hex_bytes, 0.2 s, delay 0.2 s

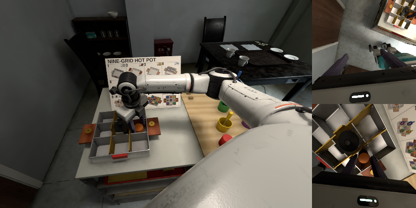R -86 500 353, 3 100 6, 60 -6 80, 52. L -396 74 -73, 0 100 0, 82 0 57, 128. Base. Head -34 45. Camera 571, 0 70 71, 100 0 0

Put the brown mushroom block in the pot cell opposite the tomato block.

7A3886659800800800739800800800800800800000800800800800800
